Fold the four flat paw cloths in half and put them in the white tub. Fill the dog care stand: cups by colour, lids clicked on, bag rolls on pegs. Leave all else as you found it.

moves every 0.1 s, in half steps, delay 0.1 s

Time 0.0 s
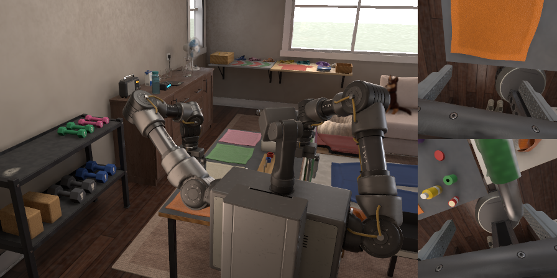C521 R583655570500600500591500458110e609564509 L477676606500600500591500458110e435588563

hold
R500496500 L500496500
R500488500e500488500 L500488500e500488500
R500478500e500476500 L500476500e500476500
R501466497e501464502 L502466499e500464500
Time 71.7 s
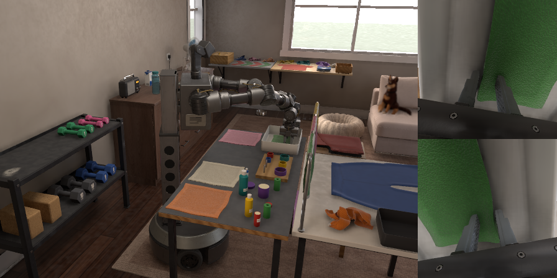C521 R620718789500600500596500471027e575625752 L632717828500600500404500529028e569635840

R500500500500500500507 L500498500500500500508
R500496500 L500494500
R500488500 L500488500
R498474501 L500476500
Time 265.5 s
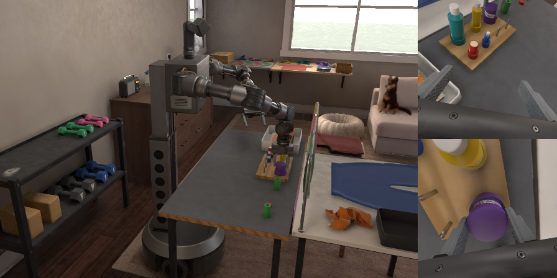C521 R592706693500600500595500469058e547607665 L566679777519563425403500475107e552622892

hold
hold
hold
R500504500
hold
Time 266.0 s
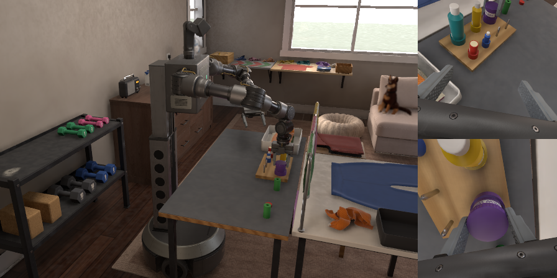C521 R592705693500600500595500469058e547606665 L566679777519563425403500475107e552622892

R500506500
R500508500
R500510500e498492501
R500508500
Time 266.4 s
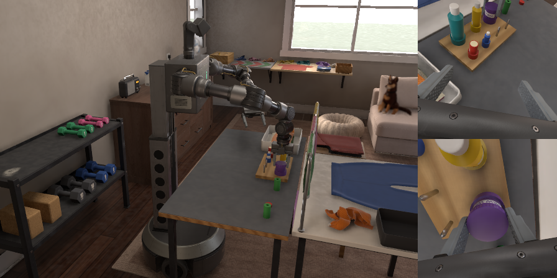C521 R592706693500600500595500469058e547607665 L566679777519563425403500475107e552622892

R500506500
R498506501
hold
hold
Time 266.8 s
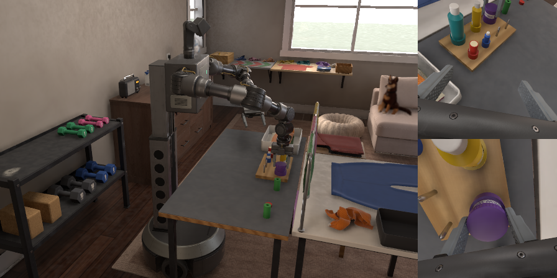C521 R592707693500600500595500469058e547607666 L566679777519563425403500475107e552622892

hold
R500504500500500500518
hold
hold
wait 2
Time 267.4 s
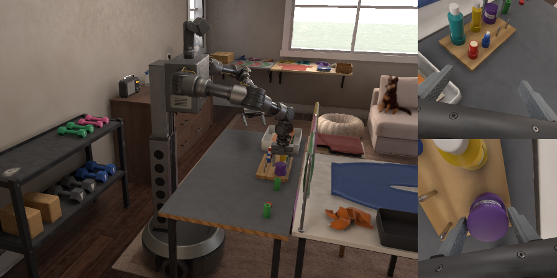C521 R592707693500600500595500469072e547607666 L566679777519563425403500475107e552622892

hold
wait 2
R499490498
R499478498
R500466496
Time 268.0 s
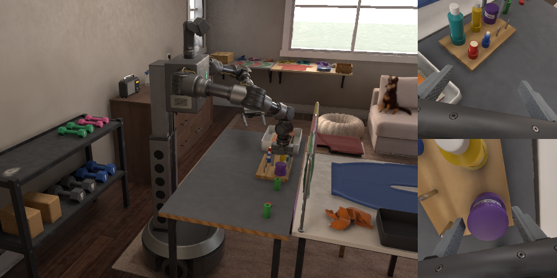C521 R592706693500600500595500469076e547607666 L566679777519563425403500475107e552622892

R498462492500500500496
R490466469
R483474443500500500492
R473484421
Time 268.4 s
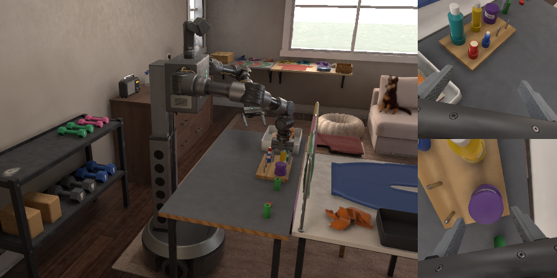C521 R591698689500600500595500469069e546601662 L566679778519563425403500475107e552622892

R468490413500500500496e461474433
R467498406e457478434
R465504403500500500497e453484435
R463508399
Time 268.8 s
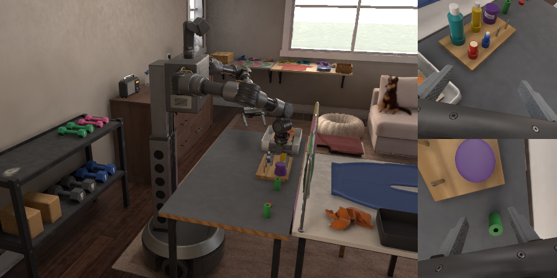C521 R584696671500600500595500469061e538598649 L566679777519563425403500475107e552622892

R462508398501500502496
R462510398
R463508399500500500497
R466510405
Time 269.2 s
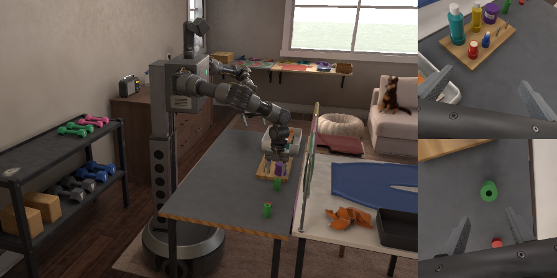C521 R577698650500600500595500469054e528598637 L566679777519563425403500475107e552622892

R468514413e460496465
R472520424e471498472
R479522432
R481526440e479518482
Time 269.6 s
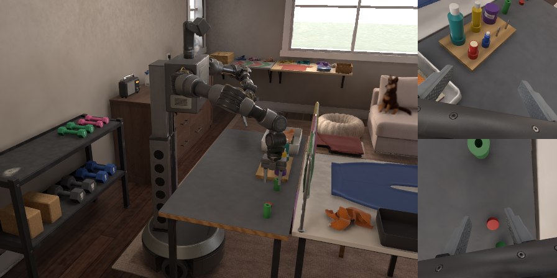C521 R571700633500600500595500469054e519598629 L566679777519563425403500475107e552622892

R482526442500500500497e477524483
R483526448e482518487
R484528454e489510492
R492530473e497510499
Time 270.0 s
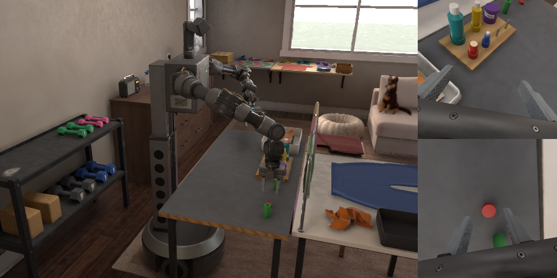C521 R567705621500600501595500469051e515603626 L566679777519563425403500475107e552622892

R498530492
R501526502
R500520500
R499512498
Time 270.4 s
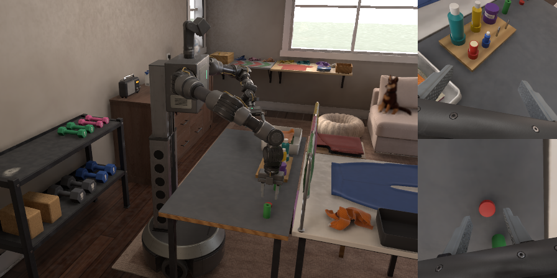C521 R566711619500600500595500469051e516607627 L566679777519563425403500475107e552622892

R500506500
hold
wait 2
R500508500
R499516498500500500497
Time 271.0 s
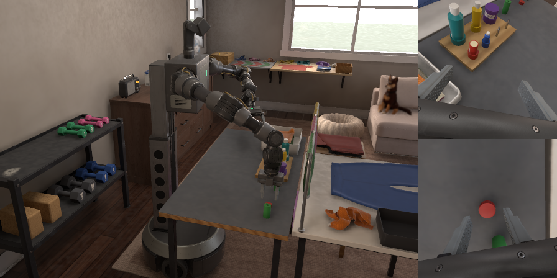C521 R566711619500600500595500469051e516607627 L566679777519563425403500475107e552622892

R499522498
R500526500
R498528501
R498526501
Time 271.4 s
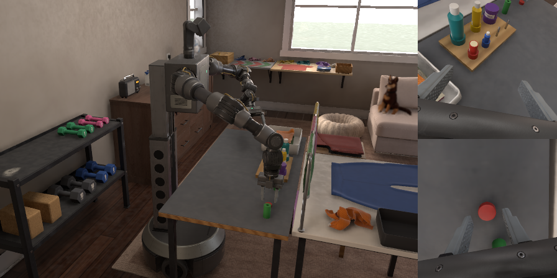C521 R566715619500600500595500469048e517610628 L566679777519563425403500475107e552622892

R500520500
R500516500500500500496
R500514500
R500514500
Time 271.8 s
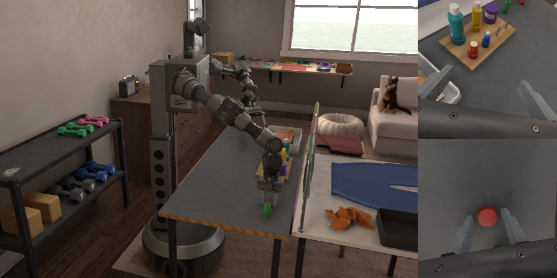C521 R566719619500600500595500469044e518613629 L566679777519563425403500475107e552622892

R500512500
R500510500
hold
hold
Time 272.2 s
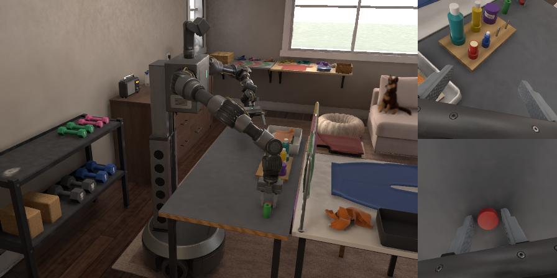C521 R566721619500600500595500469044e518615630 L566679777519563425403500475107e552622892

hold
R502502499500500500460
R502502499500500500460
R500502500500500500460
R500502500500500500466
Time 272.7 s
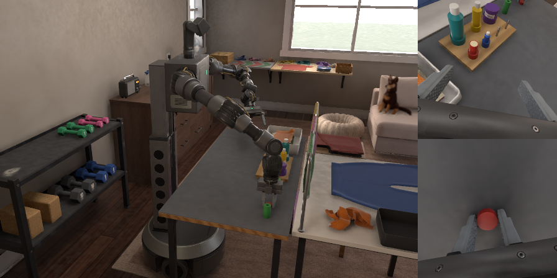C521 R566721619500600500595500469031e518615630 L566679777519563425403500475107e552622892

hold
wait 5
R500490500
R500476500
R500462500
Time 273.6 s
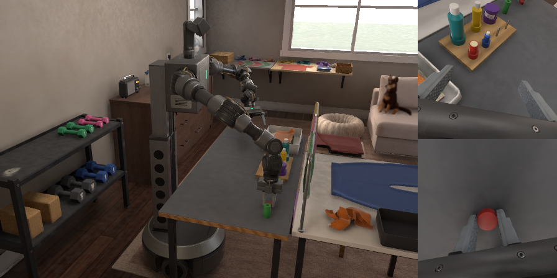C521 R566720619500600500595500469031e518614630 L566679777519563425403500475107e552622892

R499456503
R501448518
R500444537
R500442550
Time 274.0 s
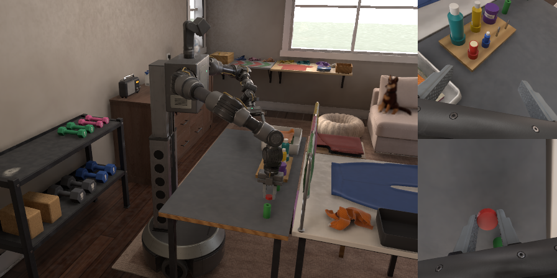C521 R566710621500600500595500469031e516608627 L566679777519563425403500475107e552622892

R500444559e494450494
R503452572
R503464585
R505478597
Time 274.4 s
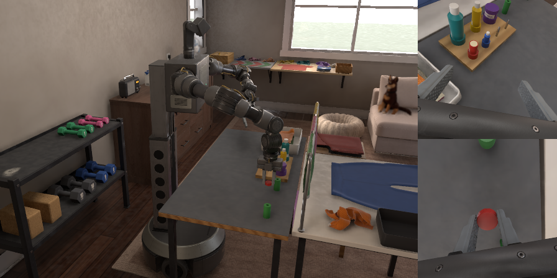C521 R566699634500600500595500469031e514599625 L566679777519563425403500475107e552622892

R506486606500500500500
R507488613
R504488612e542488534 Le501494502
R506488611e545488541
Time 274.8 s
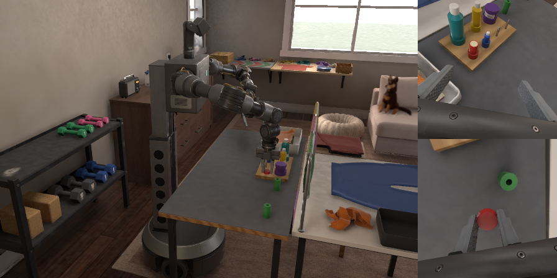C521 R567695656500600500595500469031e520598629 L566679777519563425403500475107e552622892

R506488611e549486548
R506488611
R506488611
R509492609
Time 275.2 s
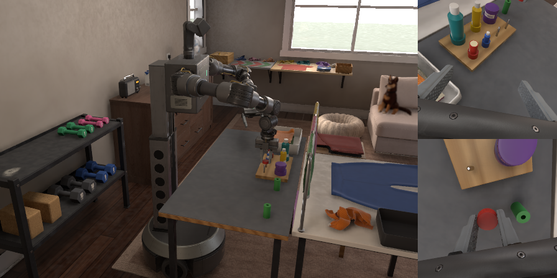C521 R569692679500600500595500469031e530596639 L566679777519563425403500475107e552622892

R516496605
R523498601
R528498601e550494582
R529500598e546490584
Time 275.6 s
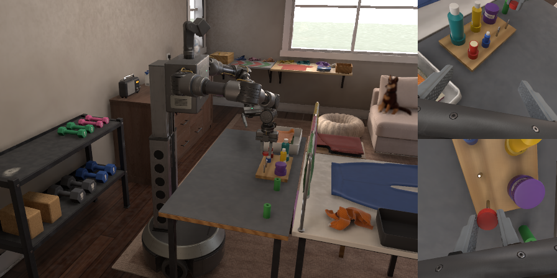C521 R572691700500600500595500469031e540597653 L566679777519563425403500475107e552622892

R529502598
R527502599
R527500599
R529502598
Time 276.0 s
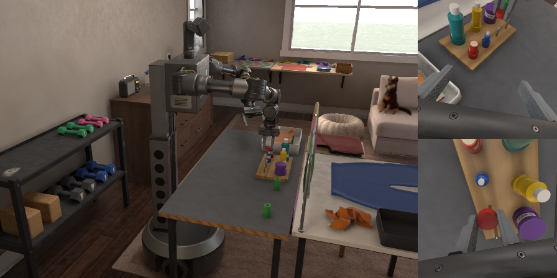C521 R578690721500600500595500469031e549598671 L566679777519563425403500475107e552622892

R528502597e522482599
R525502584e515478594
R523502572e512484576
R521504555
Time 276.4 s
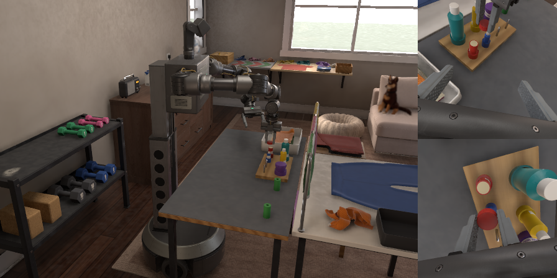C521 R583691739500600500595500469031e554597691 L566679778519563425403500475107e552622892

R516508541
R510514522
R504518507
R500518500
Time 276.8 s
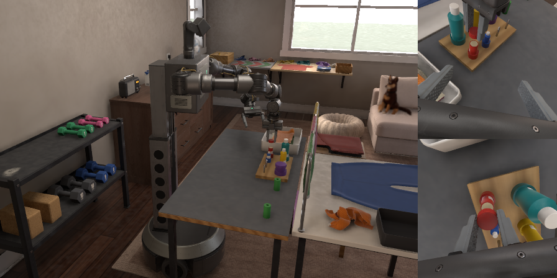C521 R586692747500600500595500469031e555598701 L566679777519563425403500475107e552622892

R499514498
hold
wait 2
R500506500
R500512500
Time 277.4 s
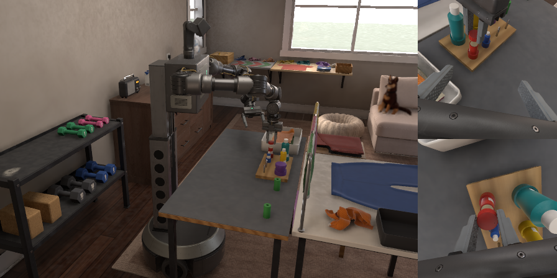C521 R586694747500600500595500469031e555600701 L566679777519563425403500475107e552622892

R500518500
R500522500
R501524502
R501522502
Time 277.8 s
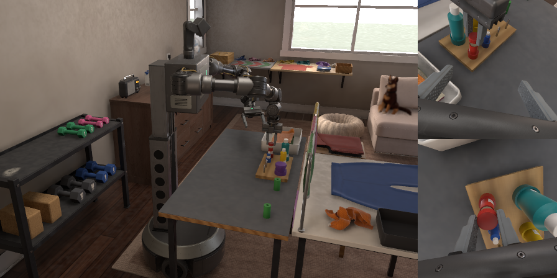C521 R586697747500600500595500469031e555602702 L566679777519563425403500475107e552622892

R500516500
R500512500
R500510500
R500510500
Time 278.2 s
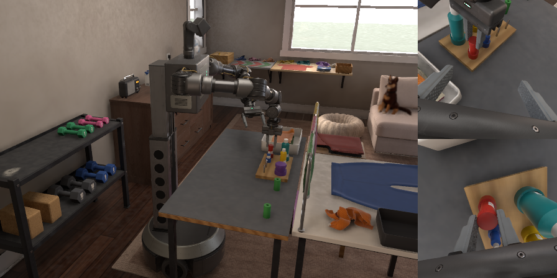C521 R586700747500600500595500469031e555604702 L566679777519563425403500475107e552622892

R499512498
R499514498
R500518500
R500520500
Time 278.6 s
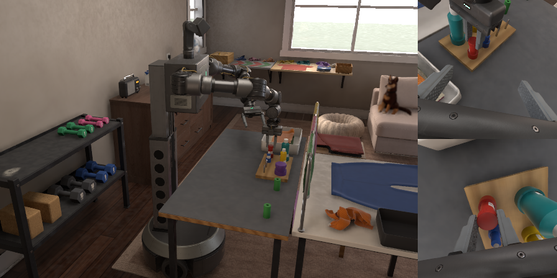C521 R586700747500600500595500469031e555605703 L566679778519563425403500475107e552622892

hold
R502522499
hold
hold
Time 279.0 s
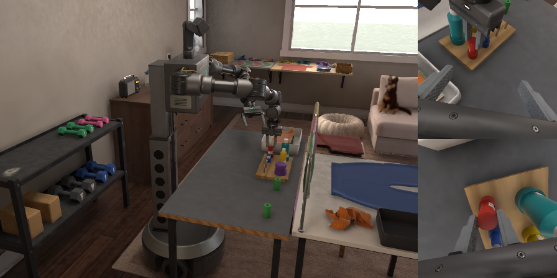C521 R586701747500600500595500469031e555605703 L566679777519563425403501475107e552622892

hold
R501518497
R501514497
R501508497
R499504498
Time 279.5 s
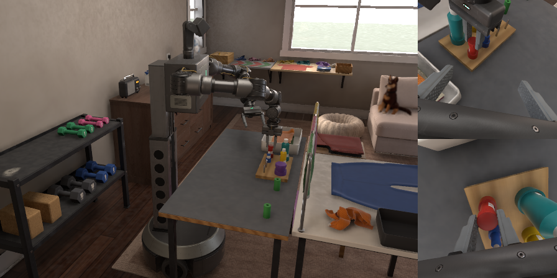C521 R586701747500600500595500469031e555605703 L566679778519563425403500475107e552622892

R499500498
R499498498
hold
R499500498
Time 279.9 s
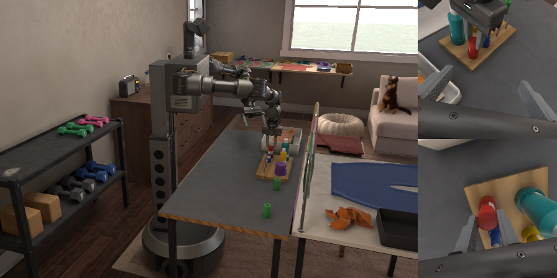C521 R586700747500600500595500469031e555605702 L566679777519563425403500475107e552622892

R499500498
hold
hold
hold
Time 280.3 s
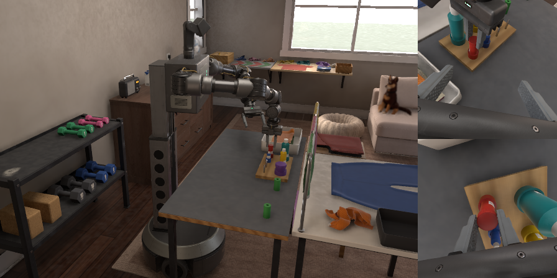C521 R586700747500600500595500469031e555604702 L566679777519563425403500475107e552622892

hold
R500504500
R501504502
R501504502
hold
R500504500
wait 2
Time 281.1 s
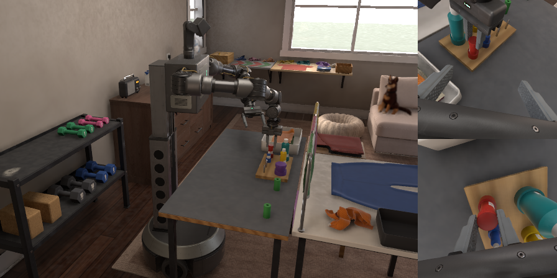C521 R586700747500600500595500469031e555605702 L566679777519563425403500475107e552622892

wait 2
R500504500
R500506500
R500508500
R500508500
R500508500
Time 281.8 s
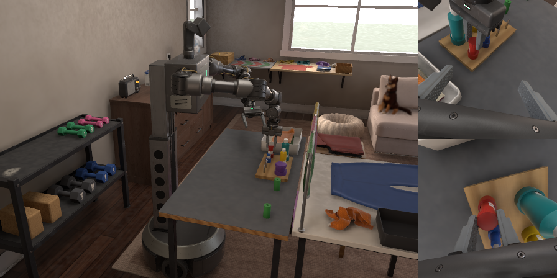C521 R586701747500600500595500469031e555605703 L566679777519563425403500475107e552622892

hold
R499504498
hold
R500504500
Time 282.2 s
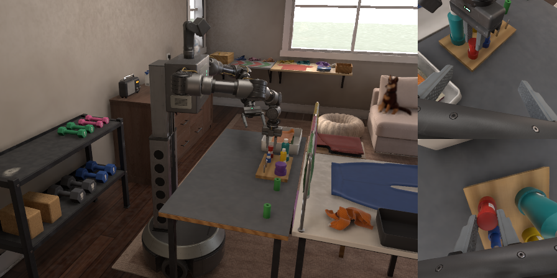C521 R586702747500600500595500469031e555606703 L566679777519563425403500475107e552622892

hold
hold
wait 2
R500504500
R500506500
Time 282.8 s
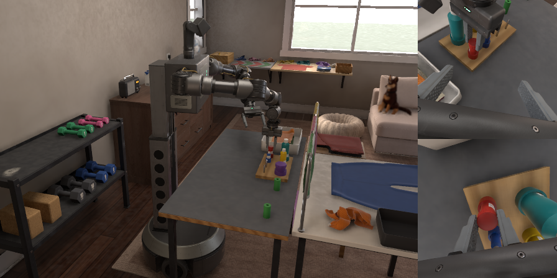C521 R586702747500600500595500469031e555606703 L566679777519563425403500475107e552622892

R500508500
R499508498
R499508498
R499510498
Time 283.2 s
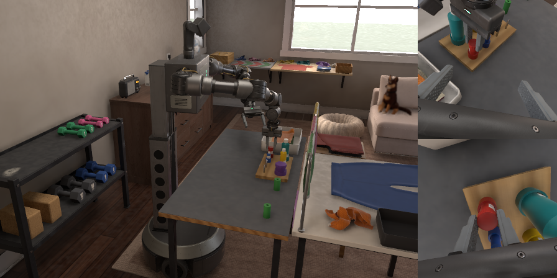C521 R586703747500600500595500469031e555607703 L566679777519563425403500475107e552622892

R499512498
R499514498
R499516498
R499518498
R499520498
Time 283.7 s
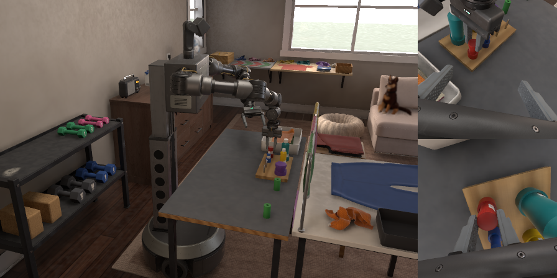C521 R586703747500600500595500469031e555607703 L566679778519563425403500475107e552622892

R497520499
R497522499
hold
hold
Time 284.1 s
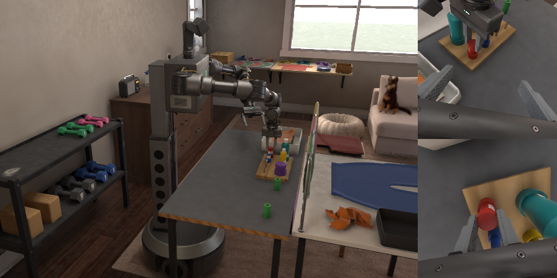C521 R586703747501600500595499469031e555607703 L566679777519563425403501475107e552622892

R498518496
R498516496
R498510496
R498506496
R499500498
